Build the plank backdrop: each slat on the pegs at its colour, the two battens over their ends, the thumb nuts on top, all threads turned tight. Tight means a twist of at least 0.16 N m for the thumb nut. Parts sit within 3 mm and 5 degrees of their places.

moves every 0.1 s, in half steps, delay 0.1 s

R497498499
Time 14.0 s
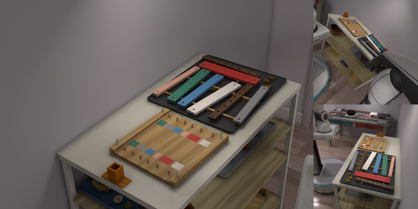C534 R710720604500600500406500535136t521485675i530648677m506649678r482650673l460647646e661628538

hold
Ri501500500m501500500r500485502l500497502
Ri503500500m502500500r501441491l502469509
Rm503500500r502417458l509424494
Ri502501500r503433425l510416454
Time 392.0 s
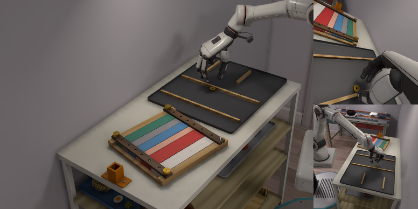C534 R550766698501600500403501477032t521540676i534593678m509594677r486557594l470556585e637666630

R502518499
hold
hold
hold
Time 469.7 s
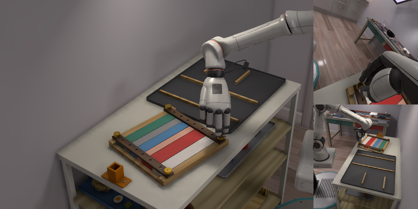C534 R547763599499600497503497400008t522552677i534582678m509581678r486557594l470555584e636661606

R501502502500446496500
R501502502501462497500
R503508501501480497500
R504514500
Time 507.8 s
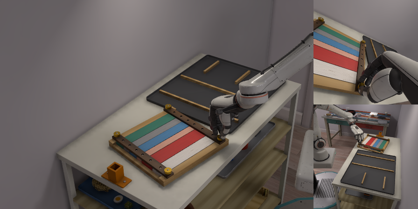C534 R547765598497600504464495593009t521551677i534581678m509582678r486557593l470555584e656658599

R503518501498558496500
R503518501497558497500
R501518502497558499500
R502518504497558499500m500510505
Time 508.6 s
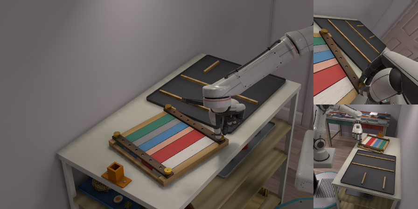C534 R547766598501600504538496592010t521551677i534581678m509584678r486557593l470555584e630663591

Rm501507505
R503518501500504500500
R503518501500524500500
R503518501498546501500m500507505
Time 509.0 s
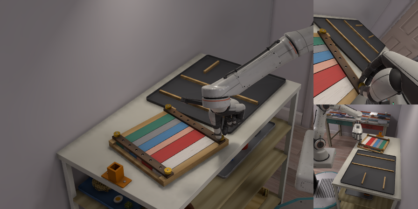C534 R547766598502600505542495591009t521551677i534581678m509583678r486557593l470555584e629663591

R501518502498556501500
R501518502498560501500
R500518500498560501500m501507505
R500518500498556501500m501506504
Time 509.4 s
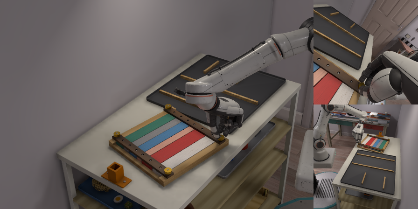C534 R547766599503600504576495565009t521551677i534581678m509583678r486557593l470555584e620667591

R501518502498544501500
R501518502498532501500
R501518502498518501500m500505504
R498518501499506503500
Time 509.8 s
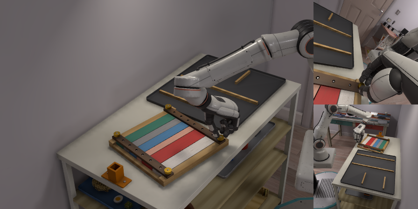C534 R547766599504600502592495540009t521551677i534581678m510583678r486557593l470555584e614670593

Rm500505504
hold
R501518502m500504504
R501514502m500503504
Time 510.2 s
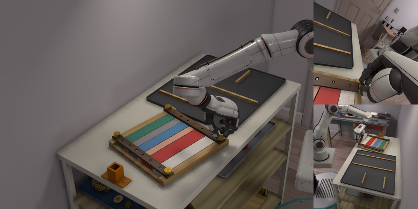C534 R547766599504600502592495539010t521551677i534581678m509583678r486557593l470555584e613670593

R500504500m500503504
R500496500m500504503
R501496502
R501496502501496502500
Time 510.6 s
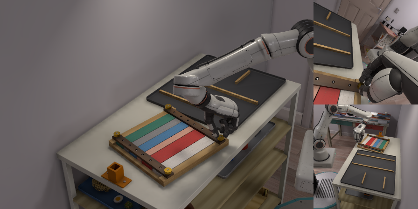C534 R547765598504600502592496539010t521551677i534581678m509584681r486557593l470555584e614670593

R501494502501482502500m500497498
R503494501500466500500m500496497
R504496500500450500500
R504498500501440502500
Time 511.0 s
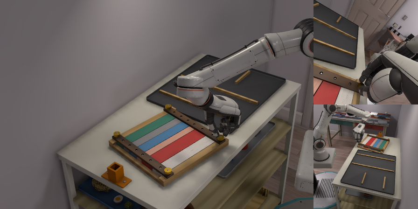C534 R547764599504600502583496556009t521551677i534581678m509582679r486557593l470555584e616669592

R504498500501436502500m500499499
R503498501500436500500
R503498501500436500500
R504498500501434502500
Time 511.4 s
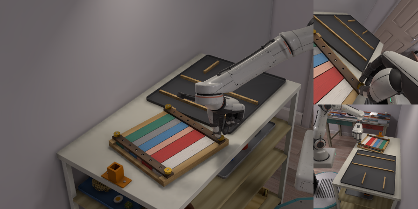C534 R547764598502600503547496588009t521551677i534581678m509581678r486557593l470555584e626664591

R504498500501434502500
R504498500501436502500
R503498503501436502500
R503498503500440500500
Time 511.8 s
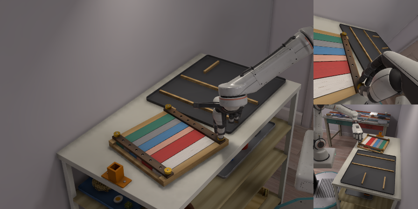C534 R547764598501600503497497600009t521551677i534581678m509581678r486557593l470555584e641660594

R503498503500452500500
R503500501501468502500
R503508501499486503500
R501514502
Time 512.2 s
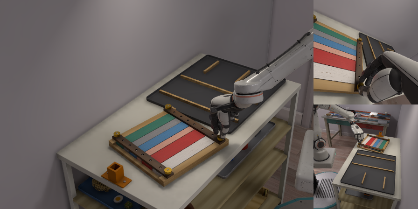C534 R548765598500600504466496594009t521551677i534581678m509581678r486557593l470555584e653658598

R502516504501504502500
R501516502500510500500m500501501
R502516499500520500500m500502502
R502516499500530500500
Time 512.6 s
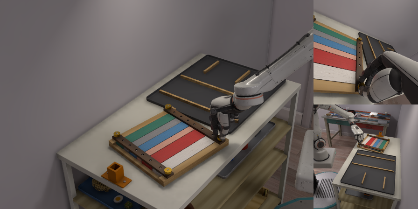C534 R548766598499600504470496595008t521551677i534581678m509579676r486557593l470555584e652658597

R500514500497544499500t500502499m500503503
R500514500497554499500
R500516500499556498500
R500516500499556498500m501504504
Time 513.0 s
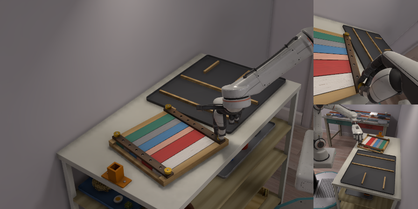C534 R548766598500600504508496600008t521551676i534581678m509580676r486557593l470555584e639660593

R500514500497558499500t501501500
R500514500497556499500
R500516500498556501500t501501500m500505505
R497516499498556501500t501501500
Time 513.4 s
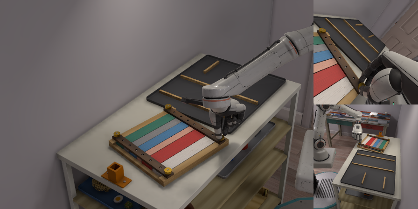C534 R548766599502600504544496590008t521552676i534581678m509580677r486557593l470555584e630663591

R497516499498556501500
R498518501498556501500
R498518501498556501500t500499500m501505504
R498518501498552501500m501506504
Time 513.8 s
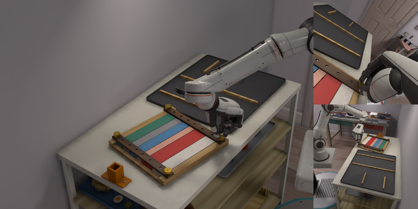C534 R548766599503600503577496563007t522553676i534581678m509580677r486557593l470555584e620667591

R498516501498542501500
R498518501498530501500
R498516501498516501500
hold
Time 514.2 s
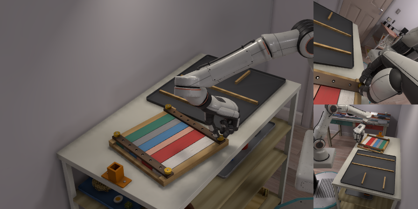C534 R547766599504600502592496540008t522552676i534581678m509581677r486557593l470555584e614670593

hold
R498506501
R500496500501500502500m500506505
R501494502
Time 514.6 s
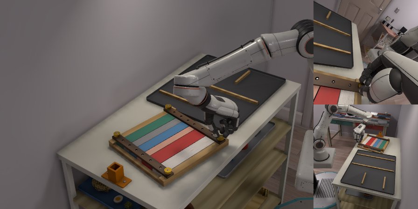C534 R547766598504600501592496539009t522552676i534581678m509582679r486557593l470555584e614670593

R501494502501498502500
R503494501500484500500
R503494501500468500500m500497497
R502496499501450502500m500495496
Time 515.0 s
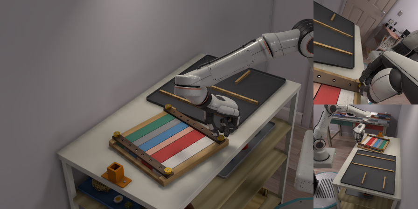C534 R547764599504600502588496547011t522552676i534581678m509587682r486557593l470555584e615669593

R504498498501436502500
R506498500500430500500
R504498500500428500500
R504498500500428500500
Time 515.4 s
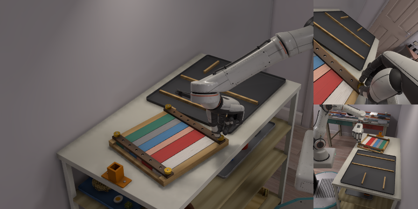C534 R547764598502600503555496583009t522552676i534581678m509582678r486557593l470555584e624665591

R504498500501430502500
R503498501501428502500
R503498503501428502500
R505498502501430502500
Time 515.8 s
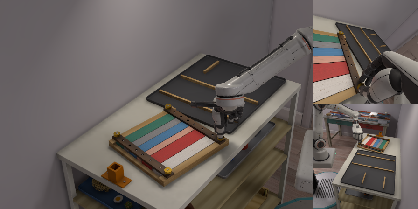C534 R547764598501600503503497600009t522552676i534581678m509582678r486557593l470555584e639660593

R505498502501430502500
R503498503501428502500
R503498503498428501500
R503498503498430501500
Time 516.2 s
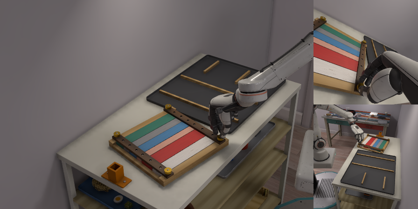C534 R548765598499600504450497587009t522552676i534581678m509582678r486557593l470555584e657658599

R503498503499430503500
R503498503499434503500
R503498503498438501500
R502498504498450501500
